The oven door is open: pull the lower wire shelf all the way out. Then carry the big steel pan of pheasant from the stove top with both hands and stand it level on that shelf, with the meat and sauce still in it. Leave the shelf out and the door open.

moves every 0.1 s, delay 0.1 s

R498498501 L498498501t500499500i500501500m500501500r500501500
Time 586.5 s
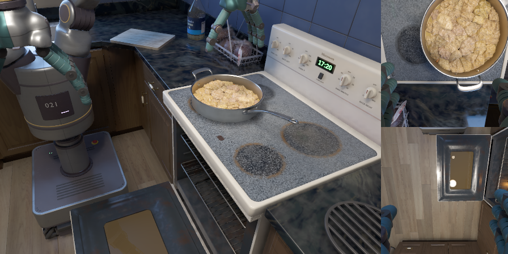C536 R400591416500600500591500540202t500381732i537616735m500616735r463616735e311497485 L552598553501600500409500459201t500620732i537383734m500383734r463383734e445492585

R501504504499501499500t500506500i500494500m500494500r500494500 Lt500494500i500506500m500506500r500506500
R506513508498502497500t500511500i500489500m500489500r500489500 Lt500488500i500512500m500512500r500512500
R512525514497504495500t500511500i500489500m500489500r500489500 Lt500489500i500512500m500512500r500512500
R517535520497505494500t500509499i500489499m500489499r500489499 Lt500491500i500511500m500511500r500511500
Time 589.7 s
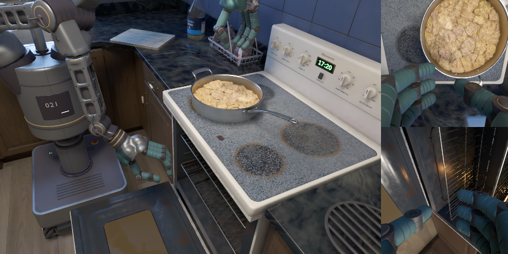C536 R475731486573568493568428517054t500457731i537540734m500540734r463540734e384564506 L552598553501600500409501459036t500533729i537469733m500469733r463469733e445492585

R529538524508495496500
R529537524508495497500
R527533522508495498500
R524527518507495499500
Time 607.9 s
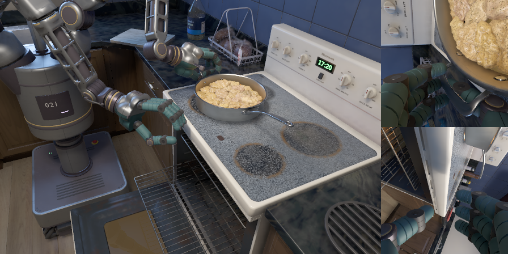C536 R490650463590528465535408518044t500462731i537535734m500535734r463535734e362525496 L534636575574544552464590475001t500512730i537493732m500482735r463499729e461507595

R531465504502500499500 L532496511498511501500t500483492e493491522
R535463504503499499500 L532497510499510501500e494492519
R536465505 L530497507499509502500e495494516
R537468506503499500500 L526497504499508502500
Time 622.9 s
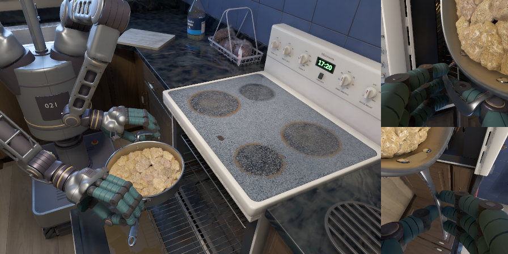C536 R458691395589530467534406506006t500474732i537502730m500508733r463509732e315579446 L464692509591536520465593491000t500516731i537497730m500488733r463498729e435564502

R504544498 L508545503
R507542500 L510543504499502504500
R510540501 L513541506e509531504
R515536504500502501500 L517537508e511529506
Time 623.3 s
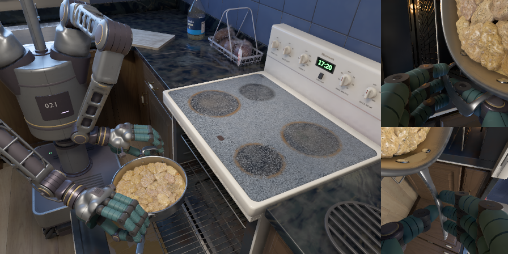C536 R461712395589530466533406506006t500474732i537502730m500508733r463509732e321599449 L469713508591536518465593491000t500516731i537497730m500488733r463498729e435582500

R518533506 L520534511
R522529509 L523530513
R524523511 L526525515
R526517512 L527520516e518516515
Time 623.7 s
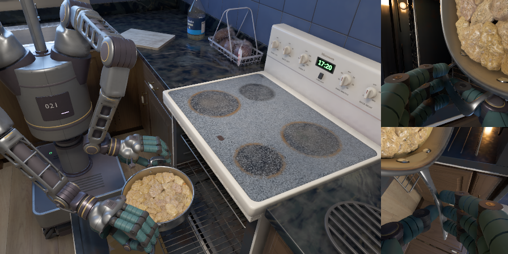C536 R471728397589530466534406506006t500474732i537502730m500508733r463509732e330616456 L479729511591537518465593491000t500516731i537497730m500488733r463498729e438594503

R525515512 L526515516e519513516
R523510512 L524510515e515508513
R519506510 L520506514
R514501508 L515502512
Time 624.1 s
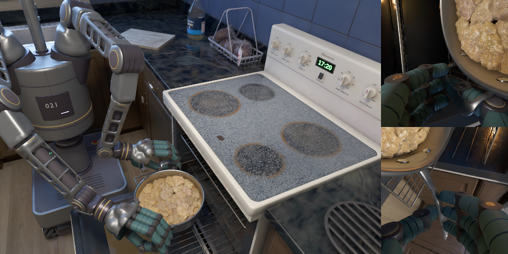C536 R482737402589530466534406506006t500474732i537502730m500508733r463509732e339626465 L490738516591537518464593491000t500516731i537497730m500488733r463498729e443599507

R510498506 L511500510500500502500
R506496504 L507498508
R503494502 L503495506
L500494505
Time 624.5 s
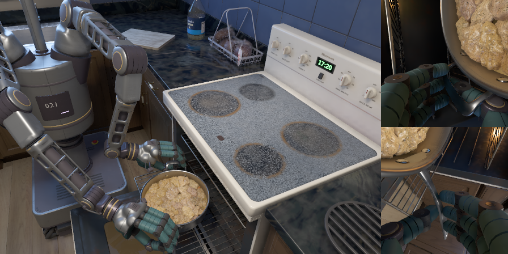C536 R486739404589530465534406506006t500474732i537502730m500508733r463509732e342629469 L495740518591537517464593491000t500516731i537497730m500488733r463498729e445600509

R498493501 L499494505
hold
hold
R498494500 L498496504
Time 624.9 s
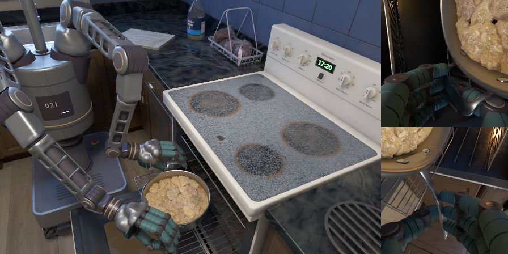C536 R487739404589530465534406506006t500474732i537502730m500508733r463509732e342629469 L495740518591537517464593491000t500516731i537497730m500488733r463498729e445600509

R498497500 L498498504
R497500500 L498501504
R497501500 L498502504
R497502500 L497503504
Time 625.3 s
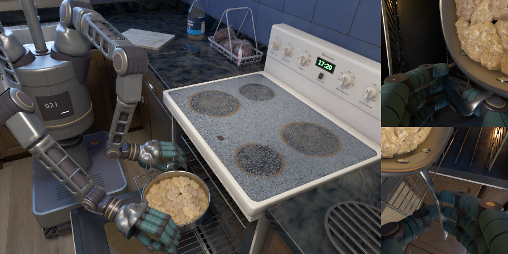C536 R487741404589530465534406506006t500474732i537502730m500508733r463509732e343632471 L495742518591537517464593491000t500516731i537497730m500488733r463498729e444602509

R497502500 L498502504
R497500500 L498501504
R497501500 L498501504
R497503500r500492497 L498502504
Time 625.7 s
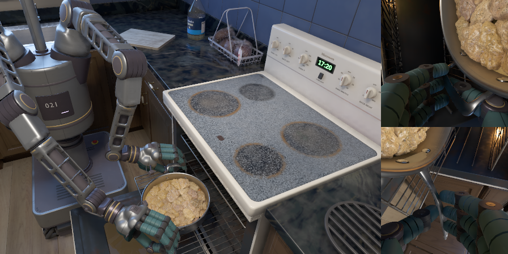C536 R487743404589530465534406506006t500474732i537502730m500508733r463509732e343635473 L495745518591537517464593491000t500516731i537497730m500488733r463498729e444605509

R497504500 L498501504
R497504501t500524490m500490496 L498501505t500478490i500504499
R497504501 Lm500509497
L499500505i500505498
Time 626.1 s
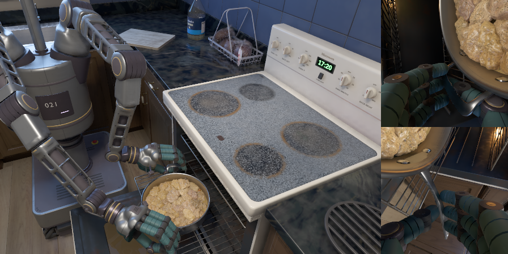C536 R487744404589529465533406507005t500476732i537503730m500510733r463511733e344637474 L495746518591537517464593491000t500514731i537495731m500486733r463498729e443606509

hold
R497506501t500517493m500491497r500492497 L500503505t500485493i500505498m500508497
R497505501t500506498i500499500m500497499r500497499 L499502504t500495498i500502499m500503499
R496503501t500499500i500501500m500501500r500501500 L497501504t500501500i500499500m500500501r500499500
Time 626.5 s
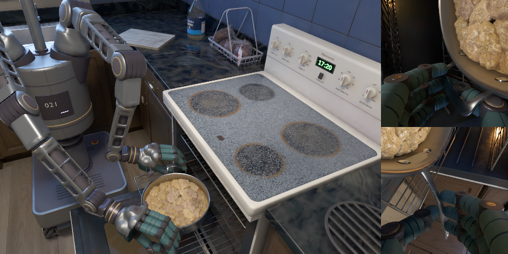C536 R487744404589529465533406507006t500476732i537503731m500510734r463511733e344637475 L495746518591537517464593491000t500514731i537494732m500485733r463498729e443606509

R495502501t500498500i500501500 L496500503t500502500m500499500r500498500
R495501502t500498500i500502500m500501500r500501500 L495499502t500502500i500498500m500499500r500497500
R495500504t500498500i500502500m500501500r500502500 L495498501t500503500i500498500m500499499r500497500
R495499505501500501500t500495500i500508500m500507500r500508500 L496497501t500506500i500492500m500495499r500491501
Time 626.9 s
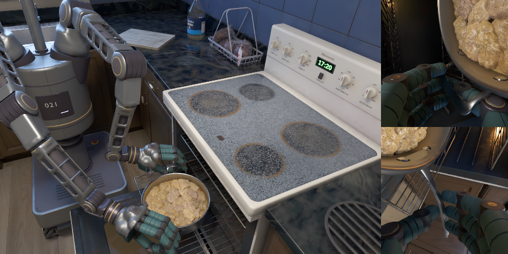C536 R486743403589530465534406506011t500474732i537506731m500513734r463513733e343635473 L494746518591538517463592491005t500516731i537491732m500483734r463496729e443605509

R496498504t500489500i500520502m500519500r500516501 L497497501t500512500i500484501m500487500r500482503
R497498504t500485500i500521502m500521500r500520501 L497497500t500516501i500480502m500482501r500477504
Rt500483500i500523502m500521500r500519501 Lt500519501i500479502m500481501r500476504
R496497503t500490500i500518502 L497498500t500517500i500483501m500486500r500480502
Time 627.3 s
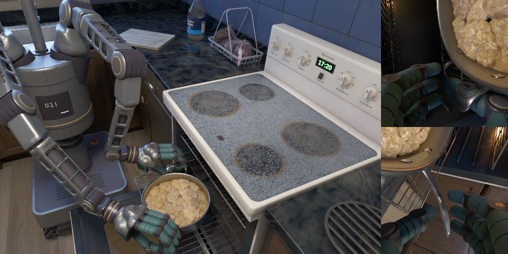C536 R485743404588530465534406505041t500462732i537525733m500531734r463531734e342634471 L493746518591539517462592491033t500529732i537474733m500468734r463476733e443605508

R492496504t500496499r500507500 L492498500t500511500i500489501m500493501
R488494506t500501499 L486498498m500499500
R482491508t500502500r500501500 L479498496
R476489511 L472498495m500501500
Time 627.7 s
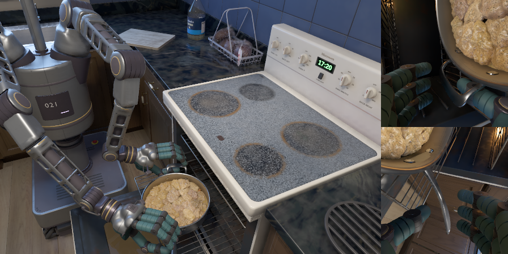C536 R482742406588531464534406505057t500456732i537540735m500541734r463540734e338629466 L489746517591539517462592491055t500542732i537460735m500458734r463460734e441606507

R469485512 L464497494e487508492
R466481515 L459497493
R465477515 L457494492
R468475514 L458489493
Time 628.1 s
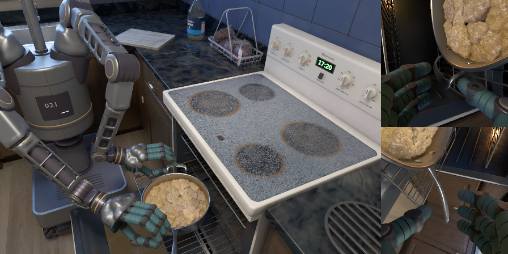C536 R468736411588531463535406505056t500457732i537540735m500541734r463540734e329615456 L474745514590539517462592491055t500543732i537460735m500459734r463460734e434608502

R472476511 L462481493
R478479510 L466475494
R484484508 L471474494
R488489506 L477477496e493490494
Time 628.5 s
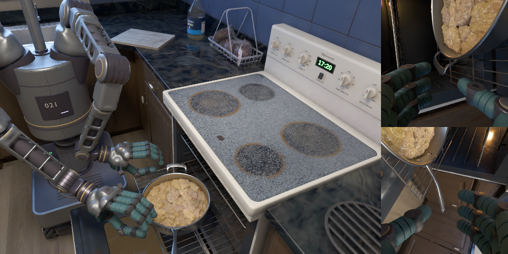C536 R457727415588531464535406505056t500457732i537540735m500541734r463540734e322605450 L458737511591539517462592491055t500543732i537460735m500459734r463460734e428603498

R494493503 L483483497e496495497
L488488498
R500498501 L494493499
hold
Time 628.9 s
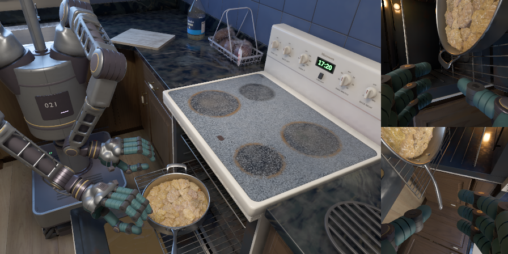C536 R455726416588531464534406505056t500457732i537540735m500541734r463540734e320603450 L451731510590539517462592491055t500543732i537460735m500459734r463460734e427601497

hold
hold
hold
hold
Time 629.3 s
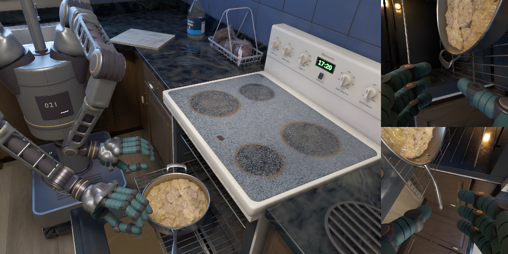C536 R455726416588530465534406505056t500457732i537540735m500541734r463540734e320603449 L451731510591539517462592491055t500543732i537460735m500459734r463460734e426601496

hold
R501499501 L501498501
hold
hold
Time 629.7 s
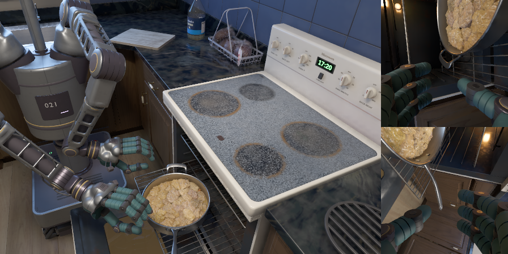C536 R455726416588530465534406505056t500457732i537540735m500541734r463540734e320604450 L452731510591539518463592491055t500543732i537460735m500459734r463460734e427601497

hold
hold
hold
hold
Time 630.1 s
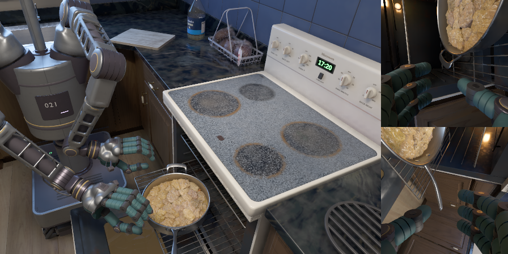C536 R455726416588530465534406505056t500457732i537540735m500541734r463540734e320604450 L452731510591539517462592491055t500543732i537460735m500459734r463460734e427601497

hold
hold
hold
hold
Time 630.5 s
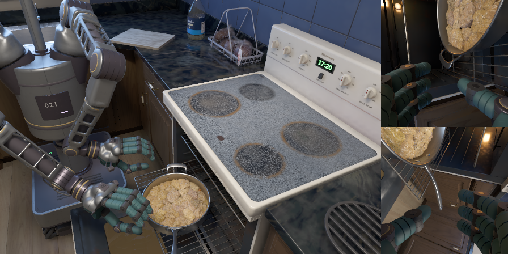C536 R455726416588530465534406505056t500457732i537540735m500541734r463540734e320604450 L452731510591539517462592491055t500543732i537460735m500459734r463460734e427601497

hold
hold
hold
hold
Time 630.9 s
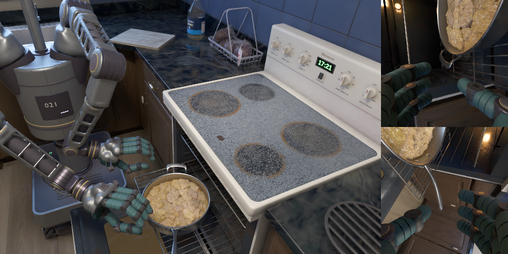C536 R455726416588530465534406505056t500457732i537540735m500541734r463540734e320604450 L452731510591539517462592491055t500543732i537460735m500459734r463460734e427601497

hold
hold
hold
hold
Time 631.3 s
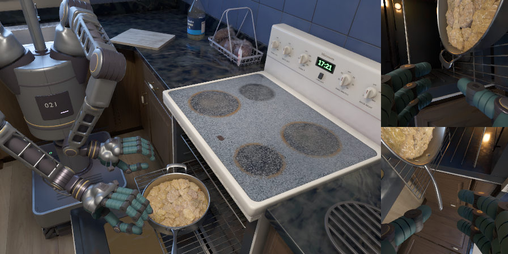C536 R455726416588530465534406505056t500457732i537540735m500541734r463540734e320604450 L452731510591539517462592491055t500543732i537460735m500459734r463460734e427601497

done
